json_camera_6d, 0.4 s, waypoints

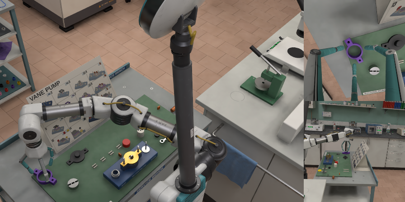R -462 301 1516, -5 69 72, 100 1 6, 78, tips 0 -45 199, 39 23 199, -39 23 199. Camera 1375, 5 -70 -72
{"arm": {"position": [-0.462, 0.301, 1.516], "rotation": [-0.030, -0.719, 0.694, 0.998, 0.012, 0.055], "gripper": 0.078, "thumb": [0.000, -0.045, 0.199], "index": [0.039, 0.023, 0.199], "middle": [-0.039, 0.023, 0.199]}}

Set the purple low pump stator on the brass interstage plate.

{"arm": {"position": [-0.462, 0.322, 1.537], "rotation": [-0.029, -0.719, 0.695, 0.998, 0.012, 0.055], "gripper": 0.078, "thumb": [0.000, -0.045, 0.199], "index": [0.039, 0.023, 0.199], "middle": [-0.039, 0.023, 0.199]}}
